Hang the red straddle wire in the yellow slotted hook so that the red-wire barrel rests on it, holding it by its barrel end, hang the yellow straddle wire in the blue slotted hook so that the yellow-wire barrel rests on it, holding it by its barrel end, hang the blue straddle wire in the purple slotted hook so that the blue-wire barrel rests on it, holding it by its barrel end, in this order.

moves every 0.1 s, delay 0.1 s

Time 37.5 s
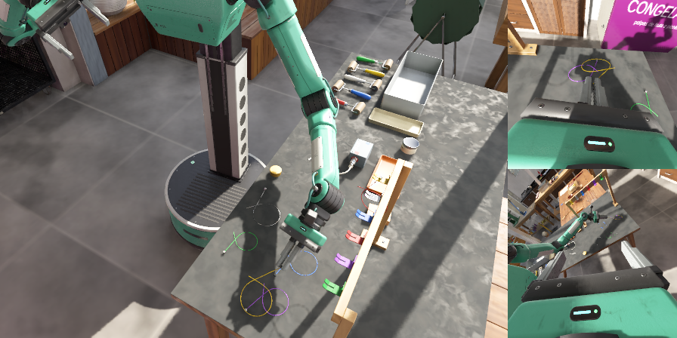C547 R404612455577547457439535429110e309641534 L520720365445555437424500565006e557687492

L501485505
L501483506
L501479505
L501478503
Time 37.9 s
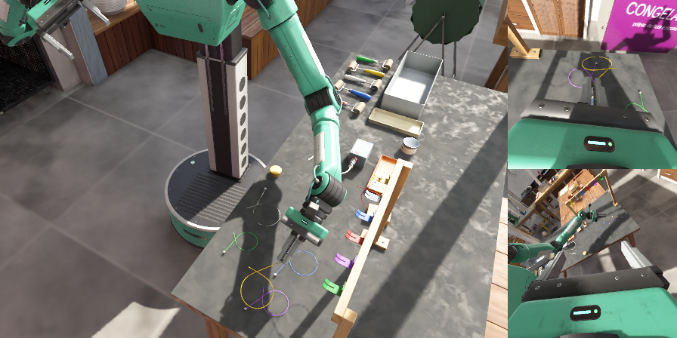C547 R404612455577547457439535429110e310641534 L520715366445555437424500565006e560685494

L500486502
hold
hold
hold
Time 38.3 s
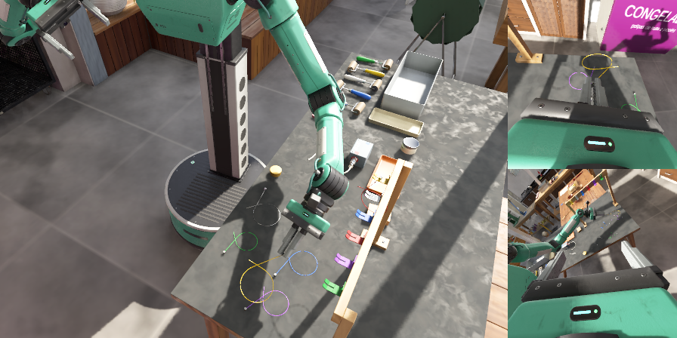C547 R404612455577547457439535429110e309641534 L520709367445555437424500566006e562684494

hold
hold
hold
hold
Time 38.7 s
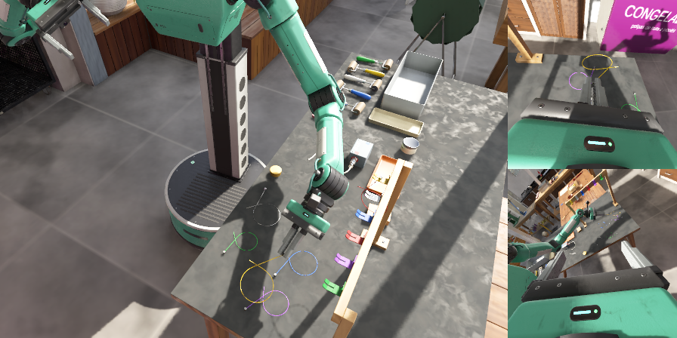C547 R404612455577547457439535429110e309641534 L520709367445555437424500566006e562684494

hold
hold
hold
hold
